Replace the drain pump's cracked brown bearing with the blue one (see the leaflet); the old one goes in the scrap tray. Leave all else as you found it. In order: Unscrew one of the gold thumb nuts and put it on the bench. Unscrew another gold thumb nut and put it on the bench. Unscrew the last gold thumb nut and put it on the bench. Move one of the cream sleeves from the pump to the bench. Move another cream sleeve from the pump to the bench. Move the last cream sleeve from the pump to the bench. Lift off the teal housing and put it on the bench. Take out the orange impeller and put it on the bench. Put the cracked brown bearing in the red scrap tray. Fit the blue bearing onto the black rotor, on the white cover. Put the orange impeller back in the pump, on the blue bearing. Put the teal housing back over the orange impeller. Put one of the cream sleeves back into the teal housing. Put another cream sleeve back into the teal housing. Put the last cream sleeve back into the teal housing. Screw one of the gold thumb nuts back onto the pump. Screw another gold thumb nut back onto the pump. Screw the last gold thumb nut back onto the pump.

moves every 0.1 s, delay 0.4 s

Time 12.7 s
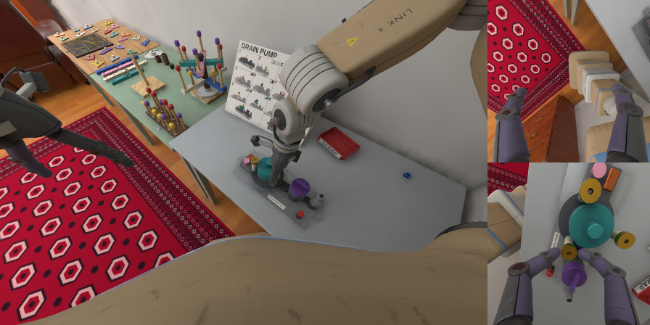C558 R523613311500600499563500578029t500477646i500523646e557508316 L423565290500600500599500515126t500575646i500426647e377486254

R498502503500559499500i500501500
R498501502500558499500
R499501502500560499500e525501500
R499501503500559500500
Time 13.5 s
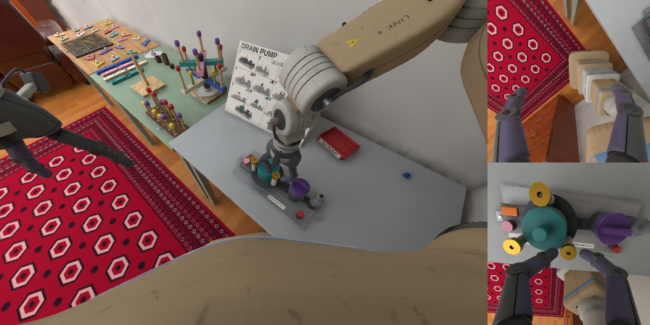C558 R523613311500600500565500424032t500476646i500524646e559512318 L423565290500600500599500515126t500575646i500426647e377487254

R498502502500560500500
R498502502500559500500
R499501503500560499500e526503500
R499501504500559499500
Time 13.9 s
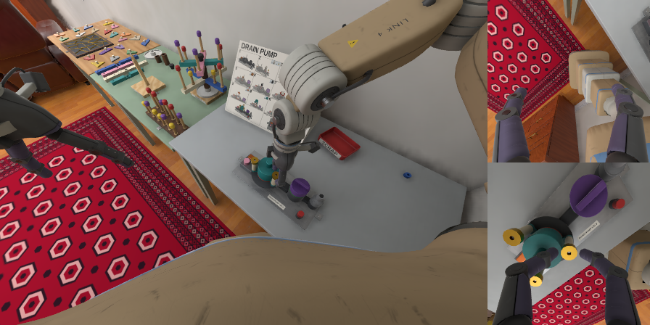C558 R523613311500600500483500402032t500476646i500524646e560514318 L423565290500600500599500515126t500575646i500426647e377486254

R498501503500560500500
R498502502500559500500e526503500
R499502503500558499500
R498501503500560499500
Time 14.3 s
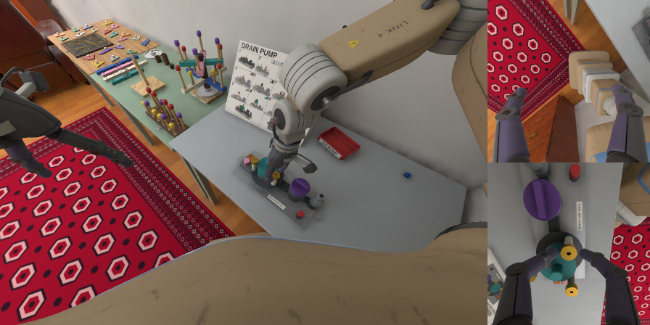C558 R523613311501600500413500451032t500476646i500524646e561516319 L423565290500600500599500515126t500575646i500426647e377486254

R498503503500558500500
R498504503500554500500e527506500
R499503502500535500500e524501498
hold
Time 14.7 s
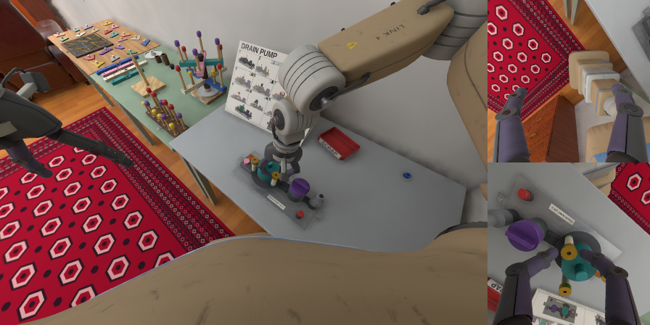C558 R523613311501600500407501536032t500476646i500524646e562518320 L423566290500600500599500515126t500575646i500426647e377487254

hold
hold
R498502504500499499500t500505500i500495500
R498503504501498499500
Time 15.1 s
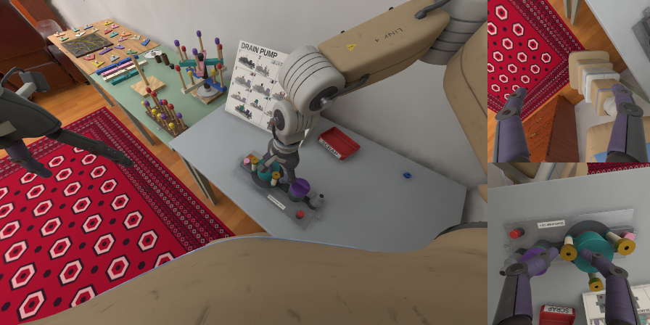C558 R523614311500600500437500578032t500476646i500524646e562519320 L423565290500600500599500515126t500575646i500426647e377486254

R499503503501497500500t500505500
R499502502500497500500t500500501i500495500
R498501503500495500500t500503499i500495499
R498501503500489500500t500509496i500487495
R498501503500471499500t500515494i500480491
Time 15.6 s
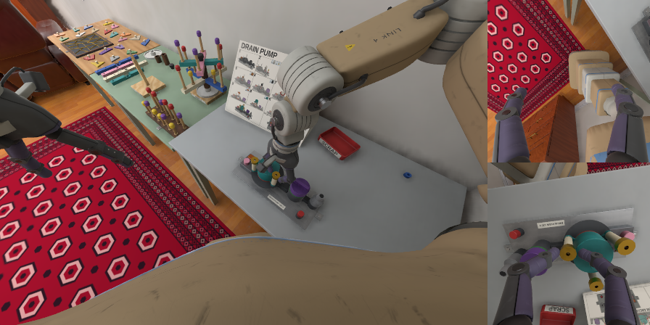C558 R523614311501600500436500576024t500480646i500520646e562519320 L423565290500600500599500515126t500575646i500426647e377486254

R498501503500453499500t500516493i500479490
R498501503500443499500t500516494i500478491e523495498
R498501503500442500500
R498501502499441499500
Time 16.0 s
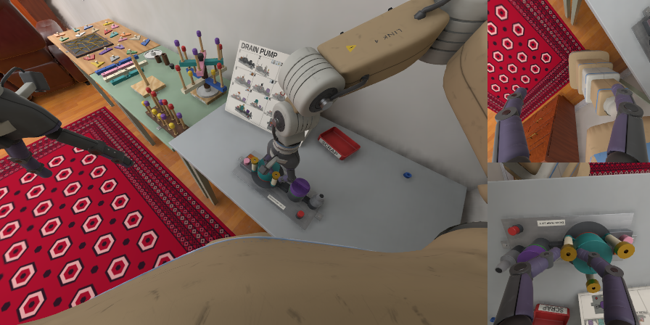C558 R523614311500600500425500567019t500481646i500518646e562519320 L423565290500600500599500515126t500575646i500426647e377486254

R499501503500443499500e522493497
R499501503500442499500
R498501502500442499500
R499501503499441499500
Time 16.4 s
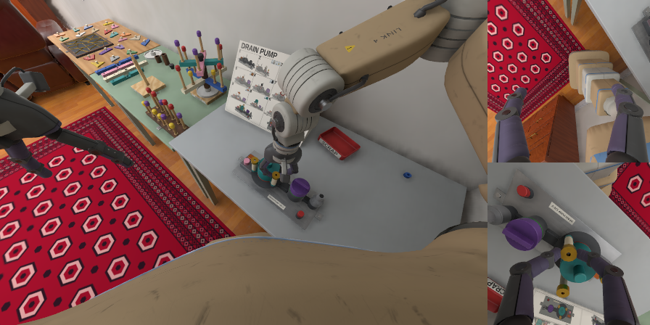C558 R523614311500600500400500490018t500482645i500517646e561518320 L423565290500600500599500515126t500575646i500426647e377486254

R499501503499442500500e522493497
R499501503500441500500
R499501503501441499500
R499501503500442499500
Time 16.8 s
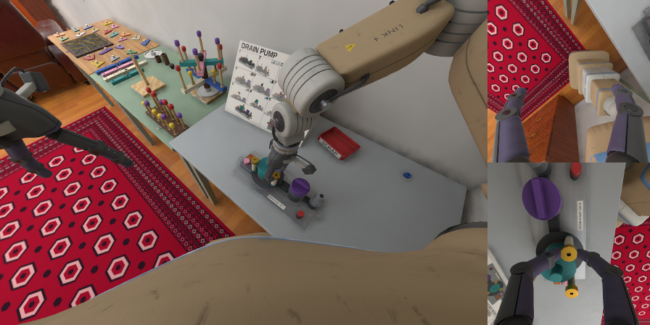C558 R523614311500600500443501418018t500482646i500517646e560516319 L423565290500600500599500515126t500575646i500426647e377486254

R499501503500442499500e521493497
R499501503500442500500
R499500503500443500500
R499501503500442500500e521493497
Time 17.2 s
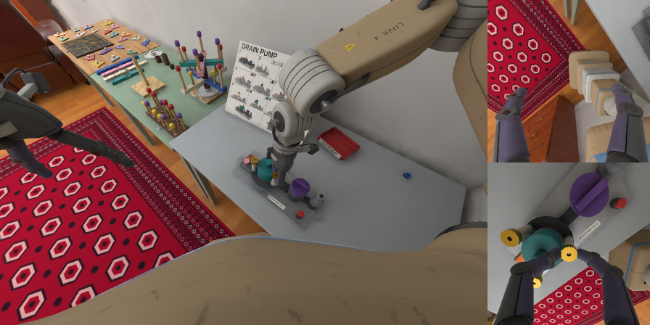C558 R523614311500600500526500403018t500483646i500517646e559514318 L423566290500600500599500515126t500575646i500426647e377487254

R499501503500442499500
R499500503500443499500
R498501503500441500500
R498501503500442500500e522493498
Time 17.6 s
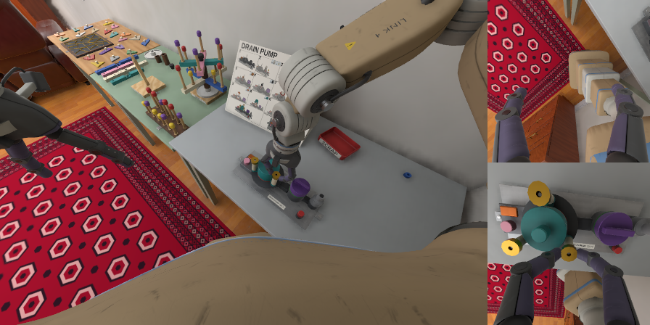C558 R523614311500600500591500458018t500482646i500517646e558511317 L423565290500600500599500515126t500575646i500426647e377486254

R498501504500442500500
R498501503500442500500
R498500503500442499500e519492497
R498501503500442499500
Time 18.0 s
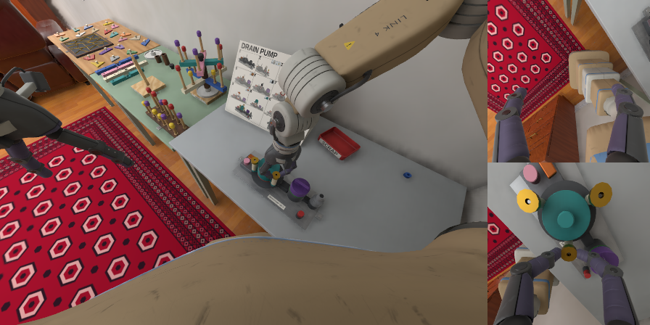C558 R523614311500600500591500542018t500482646i500517646e557509317 L423565290500600500599500515126t500575646i500426647e377486254

R498501503500445500500
R498500503500467500500
R498501503500487500500
hold
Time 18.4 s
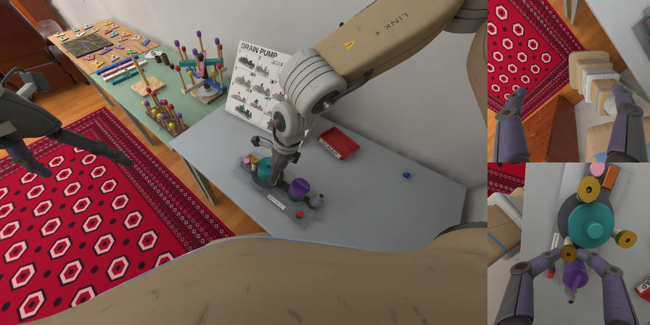C558 R523614311501600500527500596018t500482646i500517646e555507316 L423565290500600500599500515126t500575646i500426647e377486254

hold
R498501503500502499500t500511496i500483493e520495499
R498500503500507499500t500504499i500494498e521495499
R498499503500527500500t500499500i500501500
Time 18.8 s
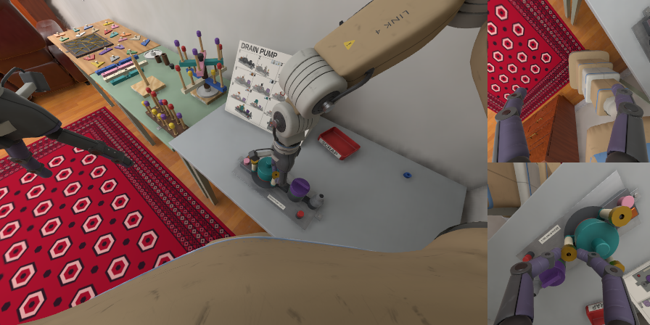C558 R523614311500600500486500599018t500482646i500517646e556507316 L423565290500600500599500515126t500575646i500426647e377486254

R498499503500548500500t500497500i500503500
R498499503500556500500t500495500i500505500e526500501
R499500503500559500500
R499501503500559500500
